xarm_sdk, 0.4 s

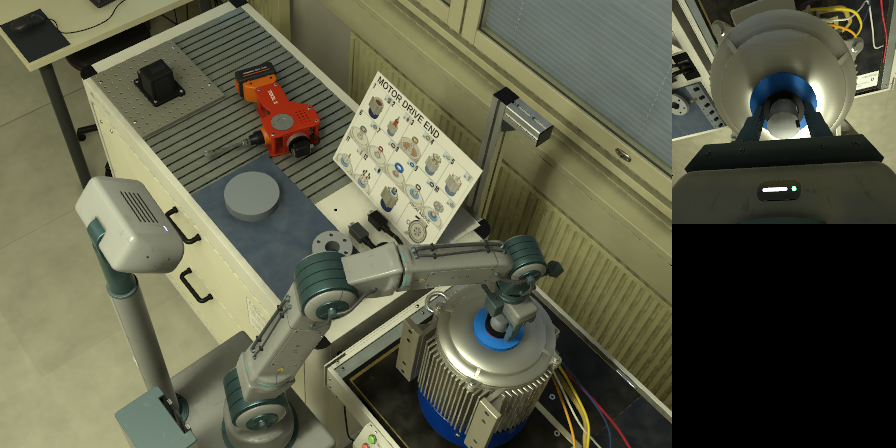R 503 -219 376, 0 0 -100, -19 -98 0, 57. Base. Camera -273 -620 1798, 38 45 -81, 78 -63 2
arm.set_servo_cartesian([502.7, -219.0, 376.1, 179.8, -0.1, -11.2])
arm.set_gripper_position(437)
base.move(0.0, 0.0, 0.0)

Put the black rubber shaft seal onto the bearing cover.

arm.set_servo_cartesian([502.8, -219.0, 376.0, 179.8, -0.1, -11.2])
arm.set_gripper_position(491)
base.move(-0.1, 0.0, 0.0)
